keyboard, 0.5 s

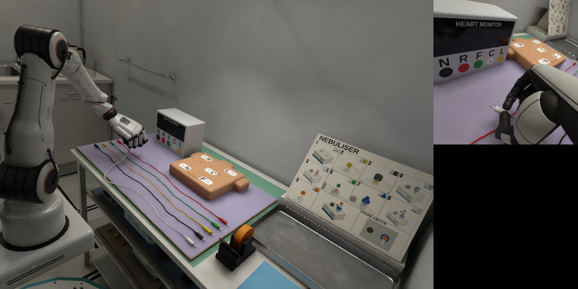R -317 565 1138, 8 95 31, 98 -2 -18, 0, tips 25 52 155, 26 78 157, 9 63 92, -14 60 82, -31 58 75. Base. Camera 1424, 7 39 92, 99 -16 0

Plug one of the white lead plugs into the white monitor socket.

> d74 f2 w6 e19 j1
